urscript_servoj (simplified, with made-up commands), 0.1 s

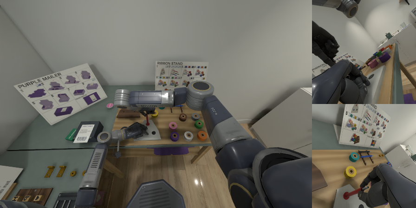R joints -2 84 -93 75 58 -111 131, 501 -15 137, 0 0 -100, 52 -85 0, 1, tips 14 35 124, 17 57 126, 6 45 62, -10 43 56, -22 42 51. L joints 61 10 -69 84 87 -67 -87, 429 2 29, 17 -63 -76, -21 73 -65, 0, tips 21 -44 80, 22 -49 125, 6 -44 75, -10 -40 66, -23 -38 59. Torso joints 581. Base. Camera 110 -11 642, 67 -10 -73, -15 -99 0
right: servoj([-0.0292, 1.4587, -1.6312, 1.3006, 1.0067, -1.9375, 2.2927])
right: rq_move(253)
right: set_thumb([0.014, 0.035, 0.124])
right: set_index([0.017, 0.057, 0.126])
right: set_middle([0.006, 0.045, 0.062])
right: set_ring([-0.010, 0.043, 0.056])
right: set_little([-0.022, 0.042, 0.051])
left: servoj([1.0635, 0.1758, -1.1987, 1.4633, 1.5226, -1.1747, -1.5257])
left: rq_move(255)
left: set_thumb([0.021, -0.044, 0.080])
left: set_index([0.022, -0.049, 0.125])
left: set_middle([0.006, -0.044, 0.075])
left: set_ring([-0.010, -0.040, 0.066])
left: set_little([-0.023, -0.038, 0.059])
set_torso([0.581])
set_base([0.000, 0.000, 0.0000])

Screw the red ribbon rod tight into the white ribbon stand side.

right: servoj([-0.0067, 1.5097, -1.6882, 1.3501, 1.0429, -1.8701, 2.2462])
right: rq_move(252)
right: set_thumb([0.014, 0.033, 0.124])
right: set_index([0.017, 0.058, 0.126])
right: set_ring([-0.011, 0.042, 0.057])
right: set_little([-0.021, 0.041, 0.051])
left: servoj([1.0460, 0.1775, -1.1959, 1.4498, 1.5086, -1.1674, -1.5296])
left: set_index([0.020, -0.035, 0.119])
left: set_ring([-0.010, -0.041, 0.066])
set_torso([0.577])
set_base([0.000, 0.000, 0.0001])
